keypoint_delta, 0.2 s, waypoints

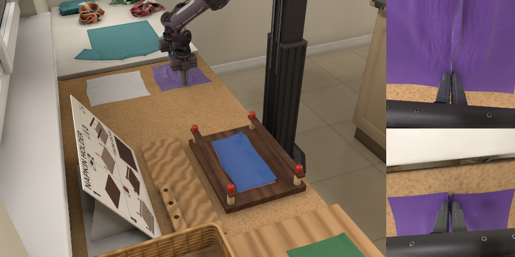R -139 800 1669, 0 100 -1, 95 0 31, 5. L -78 800 1476, 0 100 1, 95 0 30, 2. Base. Camera 814, -3 58 81, 100 5 0

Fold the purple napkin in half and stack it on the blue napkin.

R500504501497499497506499500 L501501500494500499502499502
